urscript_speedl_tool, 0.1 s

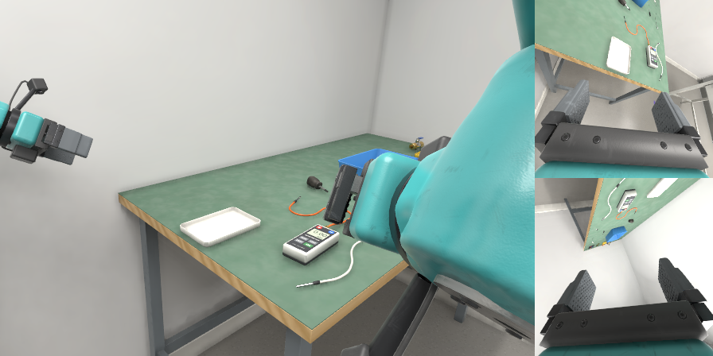R 114 132 273, 8 45 89, -95 -22 20, 94. L -360 211 686, 75 47 46, 64 -37 -67, 94. Camera 443, 2 34 94, 100 -5 0

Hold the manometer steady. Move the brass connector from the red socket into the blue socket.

speedl(in_tool([0.001, 0.000, 0.000, 0.00, 0.00, 0.00]), a=5) # right
rq_move(0) # right
speedl(in_tool([-0.001, 0.000, -0.001, 0.00, 0.00, 0.00]), a=5) # left
rq_move(109) # left
